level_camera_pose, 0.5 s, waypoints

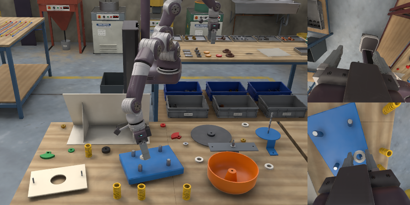R -22 801 1109, 26 95 -14, 17 -19 -97, 39. L 403 580 2126, 0 100 0, 5 0 -100, 94. Base. Camera 914, 1 45 89, 100 -2 0
R495700527526595486517481403039 L601645782500600500505500400094 B500500500

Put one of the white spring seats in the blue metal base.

R495700527526596486517481403029 L602645781500600500505500400094
